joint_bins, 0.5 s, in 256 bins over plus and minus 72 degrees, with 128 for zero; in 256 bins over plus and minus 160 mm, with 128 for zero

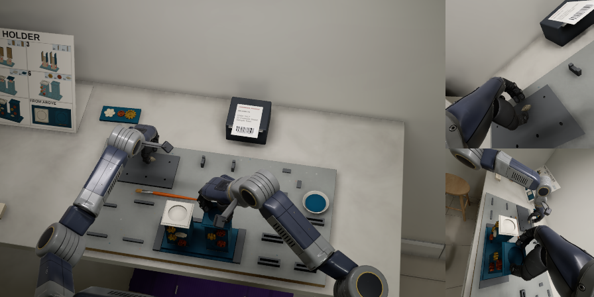R joints 35 87 -70 90 91 -73 -6, 509 -52 186, 1 0 -100, 50 86 0, 42, tips 15 19 124, 24 75 125, 6 76 125, -10 40 66, -21 39 59. L joints 14 71 -47 41 35 -64 16, 742 188 54, 0 0 -100, -100 0 0, 28, tips 15 -25 124, 24 -68 125, 6 -68 125, -10 -40 66, -21 -39 59. Torso joints 487. Base. Camera -311 -239 1621, 57 12 -81, 18 -98 -2

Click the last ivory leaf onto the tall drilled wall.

128 128 128 128 128 128 128 120 128 128 128 128 129 128 128 127 128 128 128 128 128 128 128 128 127 124 126 130 132 129 75 128 128 128 128 128 128 128 128 128 128 128 128 128 128 128 128 128 128 128
